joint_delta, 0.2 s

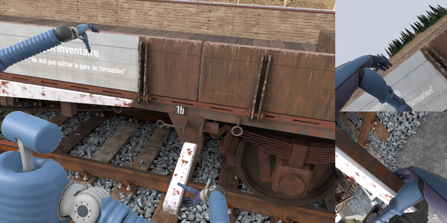R joints -24 75 16 105 128 -66 84, 538 -502 985, 10 100 0, 24 -2 -97, 116, tips 15 -27 139, 22 113 142, 7 112 142, -11 111 138. L joints 141 37 -97 88 63 -58 64, 785 131 1731, 73 -12 -68, -68 0 -73, 116, tips 15 27 139, 23 -110 143, 6 -111 142, -10 -112 138. Torso joints 422. Camera -742 -742 2069, 88 23 -41, 27 -96 5

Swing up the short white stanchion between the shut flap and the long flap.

R460505605534511438630494t500500500i495480504m496480502r498471502 L501502500504499499502500t500500500i500500500r499501500 T501
